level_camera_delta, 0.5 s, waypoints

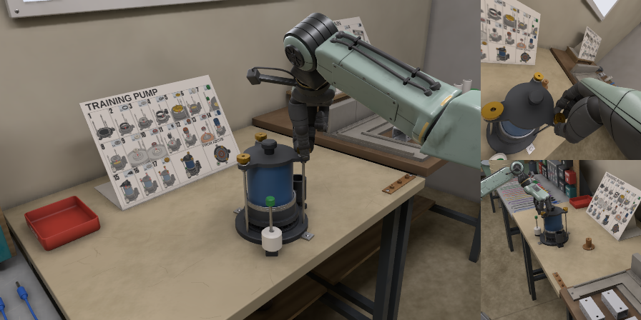R 114 314 761, -2 100 1, 24 0 97, 15, tips 14 39 148, 32 71 149, 7 75 150, -13 51 68. Base. Camera 516, -2 40 91, 100 6 0

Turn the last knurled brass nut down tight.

R502499502500519499485t513535486i496486495m500484492r500501499 B500500500
